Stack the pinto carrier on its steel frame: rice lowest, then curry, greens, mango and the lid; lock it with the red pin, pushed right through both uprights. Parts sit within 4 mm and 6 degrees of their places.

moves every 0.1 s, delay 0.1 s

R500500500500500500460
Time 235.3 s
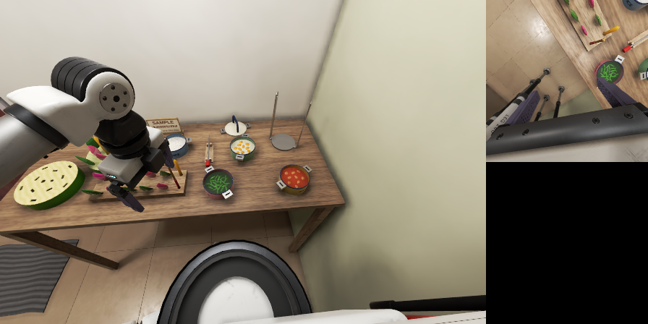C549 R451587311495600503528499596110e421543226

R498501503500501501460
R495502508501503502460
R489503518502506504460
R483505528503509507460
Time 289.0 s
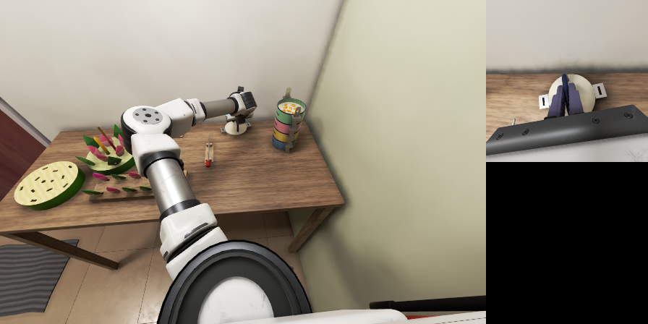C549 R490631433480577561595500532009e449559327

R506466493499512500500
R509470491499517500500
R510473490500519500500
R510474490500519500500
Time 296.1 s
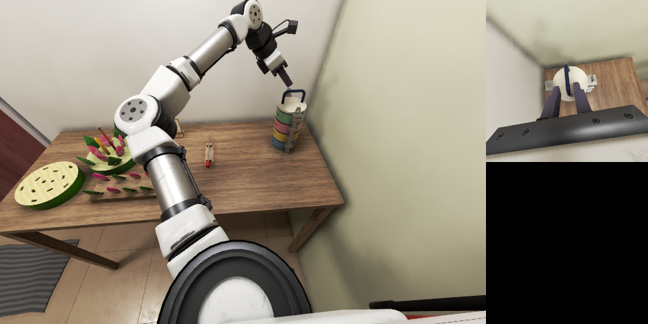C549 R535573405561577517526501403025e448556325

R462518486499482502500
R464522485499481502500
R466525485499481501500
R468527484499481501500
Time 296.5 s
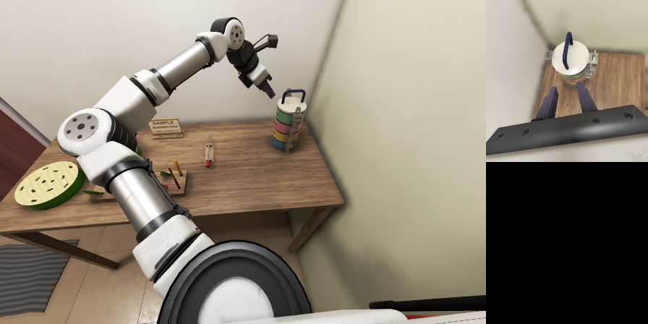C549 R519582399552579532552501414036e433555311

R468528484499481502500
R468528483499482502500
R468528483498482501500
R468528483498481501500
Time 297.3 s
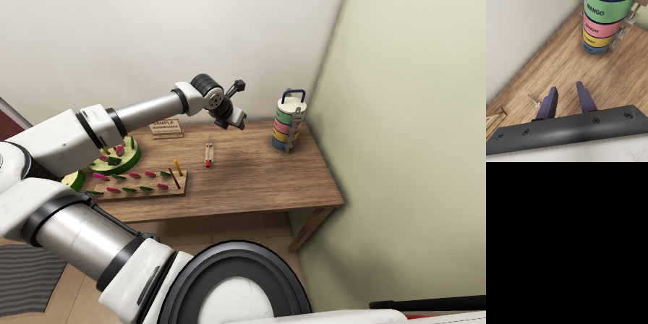C549 R492606384525582551589501455036e419549285

R468528482499481501500
R468528482498481500500
R468528482498481500500
R468529481498481501500
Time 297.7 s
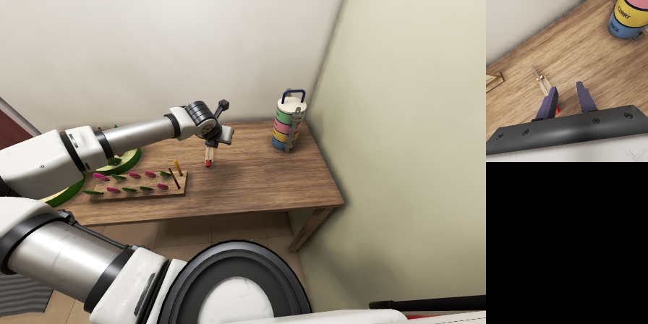C549 R479618376510583554598500481036e417549276

R469527482498482501500
R471525483498483500500
R478520486499486500500
R486513491499491500500
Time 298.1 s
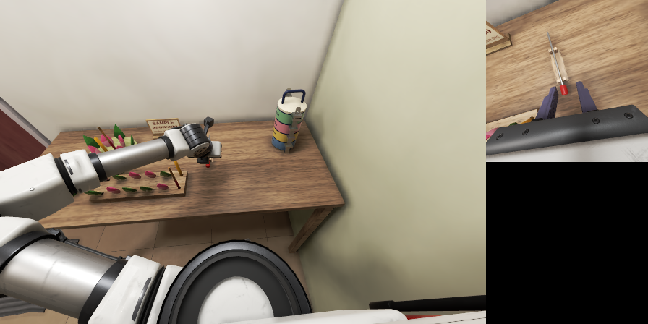C549 R467629369497585553600500506036e414553270

R492507495499496500500
hold
hold
hold
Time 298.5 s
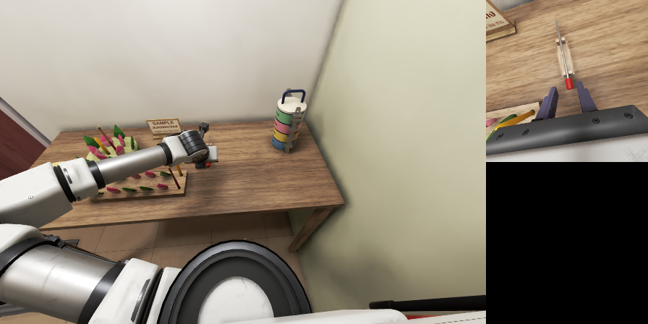C549 R465630368495585552600500509036e414554269

R501507503500499500500
R502515506
R501522509
R500524510
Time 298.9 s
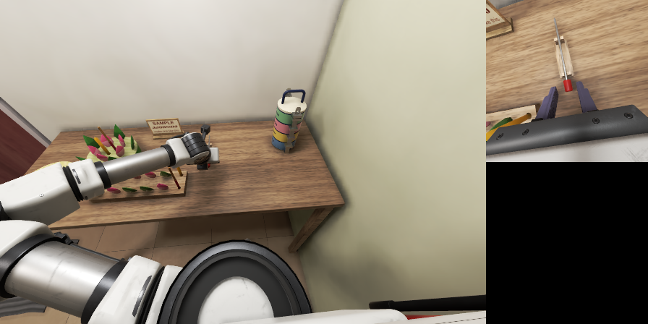C549 R465636370494585552599500510036e413558272

R500521507e500513510
R500514504e500507506
R500506502
hold
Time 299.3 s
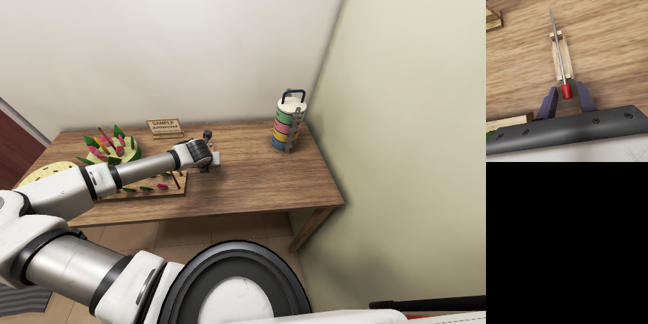C549 R465643372494585552599500510036e413562276

hold
R500500500500500500464
hold
hold
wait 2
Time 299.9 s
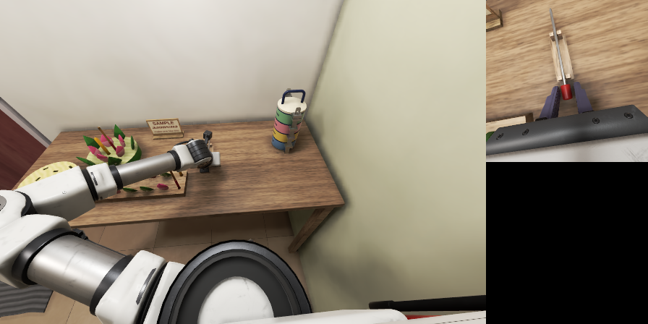C549 R465643372494585552599500510017e413562276

hold
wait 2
R500494500
R500488500
R502479499
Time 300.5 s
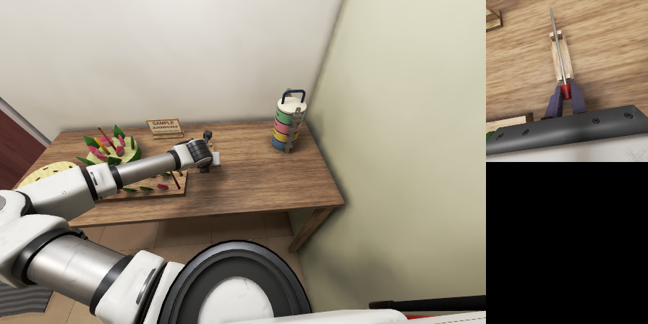C549 R465641372494585552599500510016e414561275

R506471498
R517470493
R529472488501499500500
R539475485e509482513
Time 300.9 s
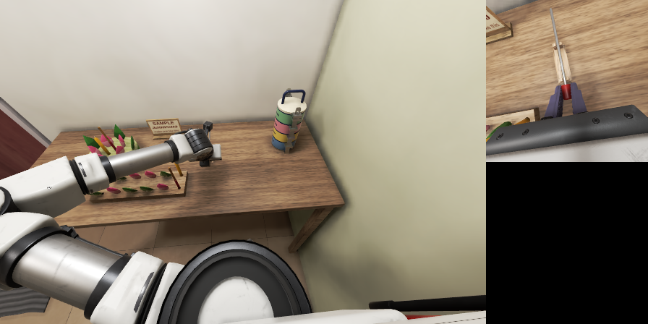C549 R470630370494585552599500510016e415554275

R544477483
R545478483
R545479482e512495526
R546479482500499500500e512503532
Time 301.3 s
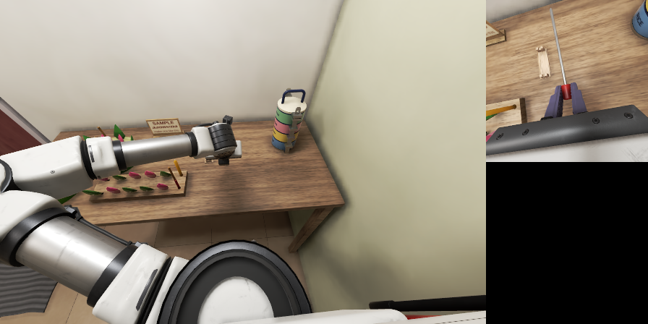C549 R489619363494585553599500511016e420548284

R546479482e517498535
R546479483e523491536
R546479482e525500540
R546480482500499500500e529500542
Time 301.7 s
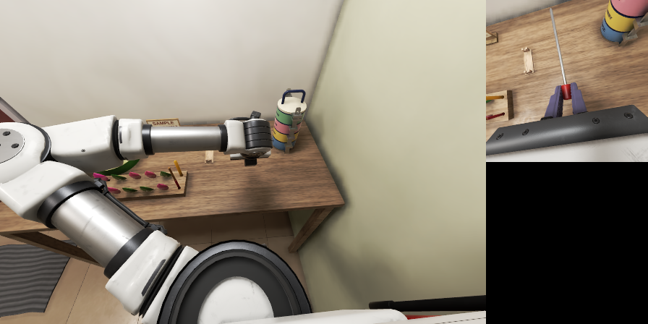C549 R509610355493585553599500512016e428547300

R546480483
R546479484e541492540
R547479484e544499541
R548482487e548493536
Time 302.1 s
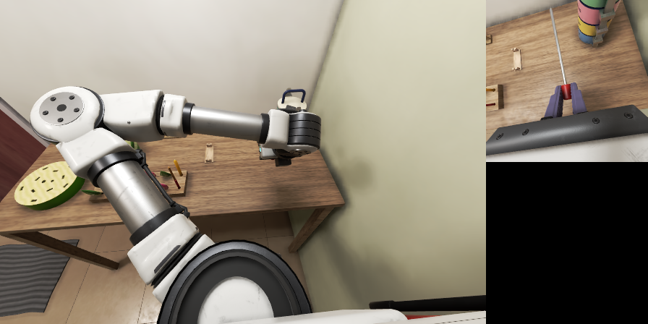C549 R528601348493585553599501513016e445544318

R548483491e550486529
R544485495501501499500
R538490499
R526494502500501500500
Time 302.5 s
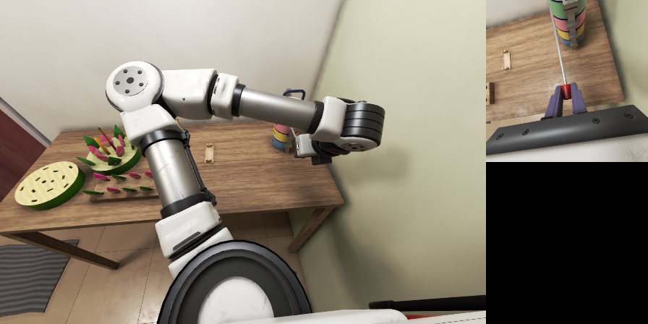C549 R548595345493584553599500513016e464539329

R516497502
R507499501
hold
R500500500500501499500
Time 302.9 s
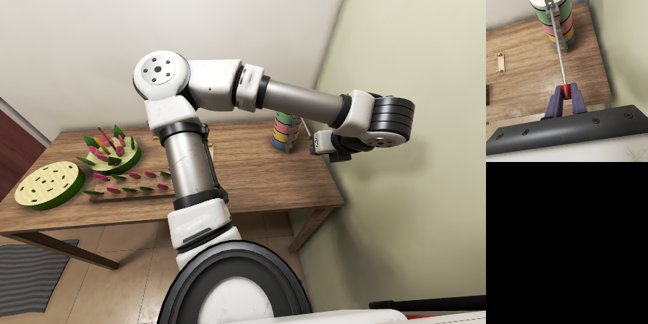C549 R554594346493585553599500512016e468538330

hold
R500500500500500500500
hold
R499500502
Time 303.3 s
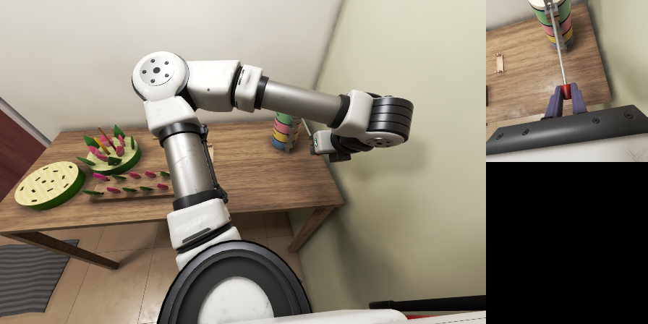C549 R554594346494585553599500511016e468538330

R499500503499500500500
R498500504
R498500505499500500500
R498500506
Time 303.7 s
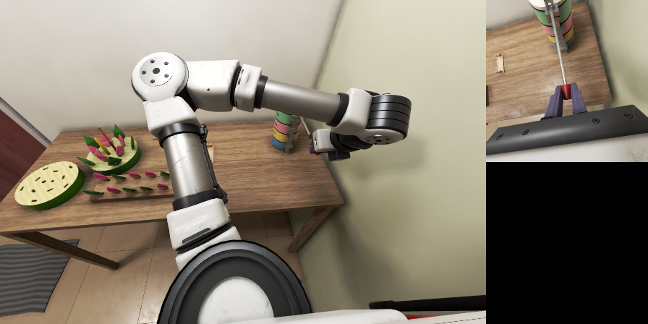C549 R553594347494585552599500511016e467539330

R499501506
R500500506
R500500506499500500500
R499500506
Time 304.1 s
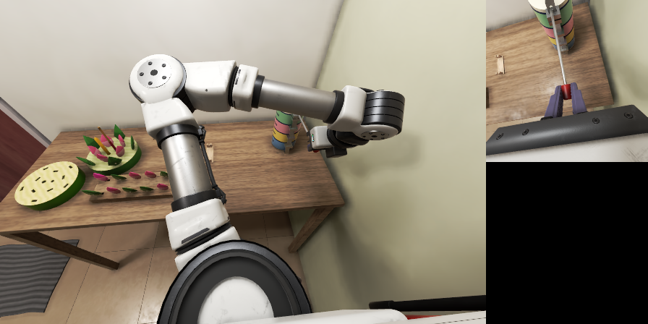C549 R553594350494585552599500511016e466540330

R499500506499500499500
R499501506
R499501507499500500500
R499501506
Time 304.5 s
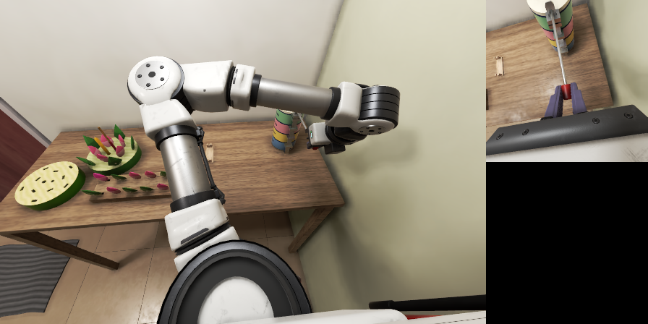C549 R553594352495586551599499511016e465540330

R499501505
R499501503499500500500
hold
hold
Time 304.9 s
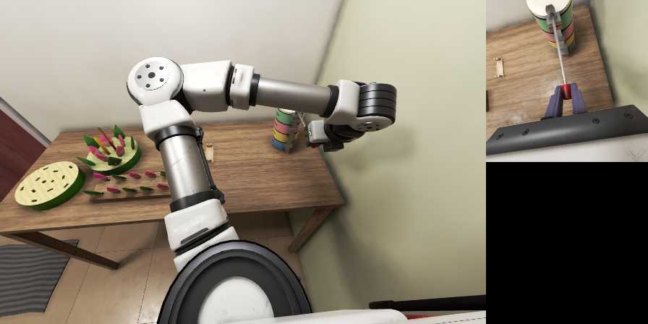C549 R552593353495586551599500511016e465541330

R500502502
R500503504500499500500
R499503507
R498502509
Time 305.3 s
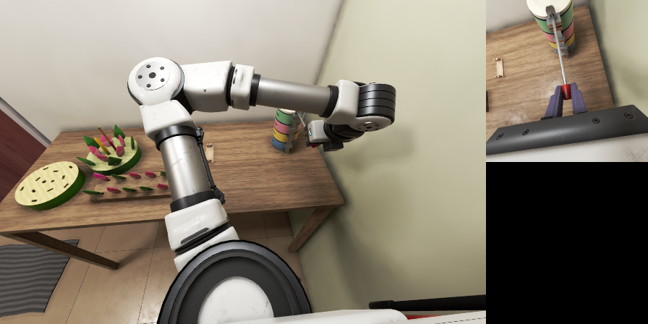C549 R552594354494586551599500511016e465541330

R498502511
R499502511
R498501511
R498501511500500500500
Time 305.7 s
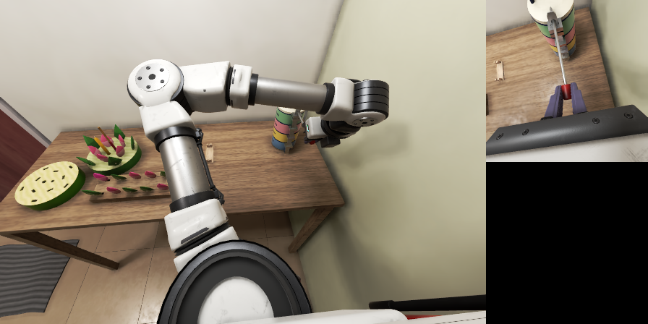C549 R552594358494586551599500511016e464542330

R498501512
R499501512
R499501511
R498501511
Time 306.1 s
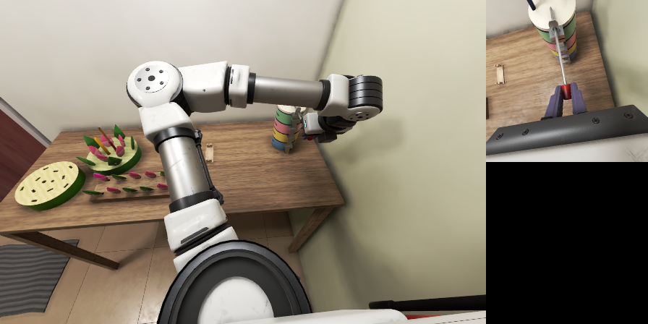C549 R552594363495586551599500511016e464542330

R498501511
R498501511
R499501511
R498501512
